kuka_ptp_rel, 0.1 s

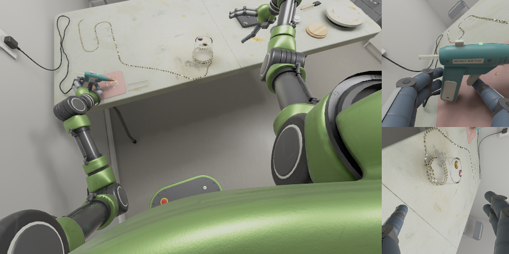R joints 32 58 49 16 -109 -90, 719 -455 148, 37 73 -58, 26 51 82, 126, tips 0 -73 146, 12 72 146, -12 71 146. L joints 8 9 104 25 -68 30, 713 280 57, 94 22 -25, -2 -71 -71, 44, tips 0 51 146, 12 -10 147, -12 -11 148. Torso joints 431. Camera 92 -20 674, 39 -13 -91, -31 -95 0

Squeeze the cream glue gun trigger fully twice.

L: GRIP(26.8)
L: SET_thumb({thumb_x 0.0, thumb_y 2.2, thumb_z -0.1})
